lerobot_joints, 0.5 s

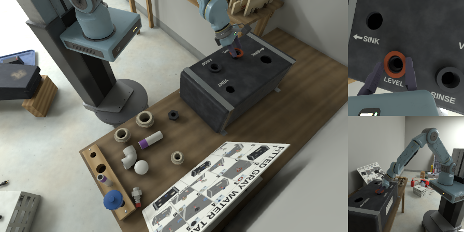R joints -11 46 -11 96 137 -1 55, 731 15 204, 63 -8 -77, -12 -99 1, 50. Torso joints 527. Camera 732 -648 729, -20 47 -86, 93 37 -1
{"j1.pos": -10.6, "j2.pos": 45.6, "j3.pos": -11.3, "j4.pos": 95.6, "j5.pos": 136.9, "j6.pos": -0.5, "j7.pos": 55.5, "grip.pos": 69, "t1.pos": 527.0}

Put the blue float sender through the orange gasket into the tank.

{"j1.pos": -11.1, "j2.pos": 46.1, "j3.pos": -12.3, "j4.pos": 95.8, "j5.pos": 136.5, "j6.pos": 0.7, "j7.pos": 55.2, "grip.pos": 78, "t1.pos": 527.0}
